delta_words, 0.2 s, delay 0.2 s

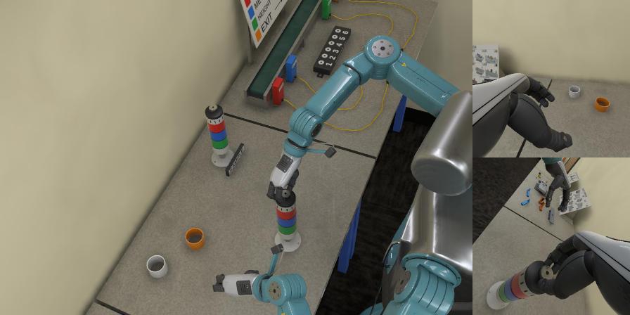R 8 1281 849, 0 100 1, -72 1 -70, 20, tips 14 28 124, 22 64 125, 4 62 124. L -126 1298 613, -9 82 57, 99 0 16, 65, tips 15 -7 124, 21 -87 125, 4 -87 125. Base. Camera 1554, -8 79 61, 100 10 0

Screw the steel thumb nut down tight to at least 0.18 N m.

R left 1 cw 40 close 15t504512497i499492498m500499500 L right 0 close 1t500501500i500500500m500500500 B500500500
